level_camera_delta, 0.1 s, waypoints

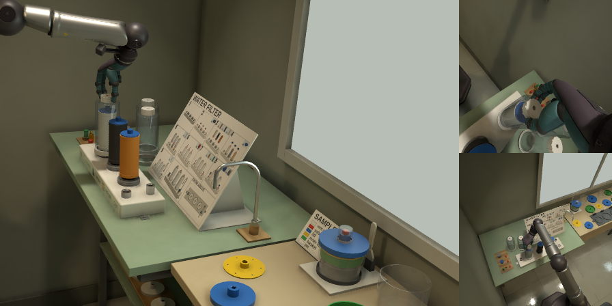R -339 502 1759, 1 100 0, -71 1 70, 37, tips 15 20 125, 24 72 126, 6 71 126, -10 40 66, -22 39 59. Base. Camera 744, 3 35 94, 100 -8 0

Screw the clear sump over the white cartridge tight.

R499500498500573500484t501509498i499492498m500495498r500500500l501500499 B500500500
